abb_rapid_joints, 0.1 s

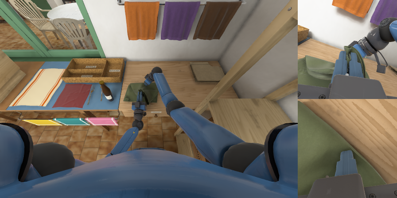R joints -16 42 50 17 -71 -41, 709 25 826, 27 37 -89, 81 -59 0, 0. L joints -32 -13 101 -116 -33 126, 526 63 927, 98 -4 21, -9 -97 21, 7. Torso joints 628. Base. Head 0 58. Camera 98 0 1539, 53 0 -85, 0 -100 0
T_ROB_R: MoveAbsJ [-15.5,42.4,49.8,17.4,-71.1,-41.2], vmax, fine, tool0;
T_ROB_R: g_MoveTo 0.0;
T_ROB_L: MoveAbsJ [-32.1,-13.1,101.0,-116.0,-32.5,125.7], vmax, fine, tool0;
T_ROB_L: g_MoveTo 7.3;
Set_torso [627.8];
Set_base [0.0,0.0,0.0];
Set_head [0.0,58.0];

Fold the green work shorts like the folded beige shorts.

T_ROB_R: MoveAbsJ [-15.5,42.5,49.2,17.4,-70.9,-41.2], vmax, fine, tool0;
T_ROB_R: g_MoveTo 0.3;
T_ROB_L: MoveAbsJ [-33.1,-14.3,100.3,-117.0,-34.0,127.2], vmax, fine, tool0;
T_ROB_L: g_MoveTo 4.3;
Set_base [-0.2,0.0,0.0];
